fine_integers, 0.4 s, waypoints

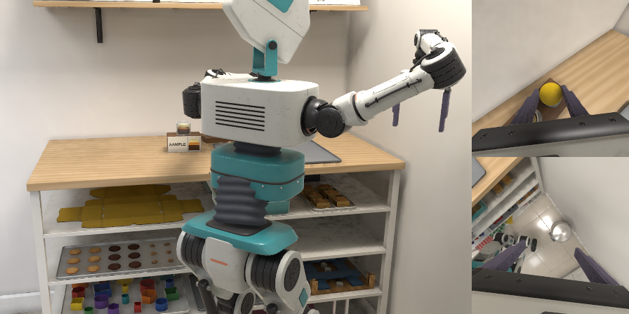R 339 -400 234, 0 0 -100, 0 -100 0, 128. L 784 416 81, 60 17 -78, 28 -96 0, 58. Base. Camera -1274 -777 560, 81 53 -27, 55 -84 1
33904,-39955,23415,-31414,5,-20,12800,78383,41556,8071,-28523,-4056,-9964,5819,0,0,0

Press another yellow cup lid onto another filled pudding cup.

33970,-39918,23393,-31415,5,-3,12800,78380,41522,7851,-28550,-4082,-9922,5118,-7,-2,-1
